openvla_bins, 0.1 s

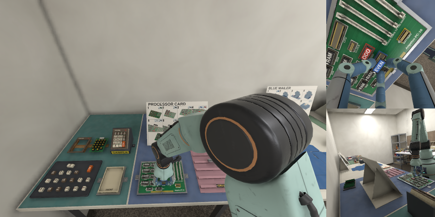R 2 365 613, 0 84 55, 5 55 -83, 23, tips 0 -19 147, 17 11 146, -16 9 147. Base. Camera 690, 0 -83 -56

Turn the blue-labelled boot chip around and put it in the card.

128 128 128 128 128 128 36 128 128 128 128 128 128 128 128 128 128 128 128
